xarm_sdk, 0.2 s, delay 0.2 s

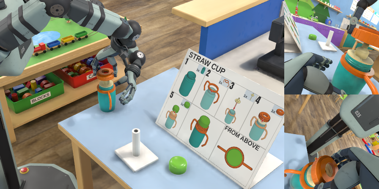R 430 -51 161, 1 -1 -100, -98 19 -1, 59, tips 13 4 105, 18 76 105, 3 74 105, -10 70 102. L 461 -33 58, -74 -55 -38, -59 80 0, 81, tips 12 7 104, 18 -86 105, 3 -87 105, -10 -87 102. Base. Camera 604 -1252 902, -3 82 -57, 100 3 0
right.set_servo_cartesian([429.8, -50.6, 160.8, -179.6, -0.4, -101.1])
right.set_gripper_position(621)
right.move_thumb(12.6, 3.6, 104.8)
right.move_index(18.2, 75.6, 105.4)
right.move_middle(3.5, 74.5, 104.9)
right.move_ring(-10.3, 69.9, 102.5)
left.set_servo_cartesian([460.5, -32.5, 57.6, 179.7, -67.7, -143.3])
left.set_gripper_position(850)
left.move_thumb(12.3, 7.5, 104.2)
left.move_index(17.7, -86.3, 105.2)
left.move_middle(2.9, -86.5, 105.4)
left.move_ring(-10.5, -86.6, 102.2)
base.move(0.0, 0.0, 0.0)

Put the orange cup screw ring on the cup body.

right.set_servo_cartesian([430.4, -49.7, 135.7, -179.5, -0.2, -100.8])
right.set_gripper_position(464)
right.move_thumb(13.5, 21.6, 103.7)
right.move_index(16.8, 64.3, 105.4)
right.move_middle(3.9, 66.6, 104.0)
right.move_ring(-10.3, 69.6, 102.5)
left.set_servo_cartesian([430.3, -49.9, 48.9, 179.8, -67.7, -143.4])
left.move_thumb(12.3, 6.9, 104.8)
left.move_index(17.7, -85.6, 105.1)
left.move_middle(3.0, -86.7, 105.4)
left.move_ring(-10.4, -86.8, 102.1)
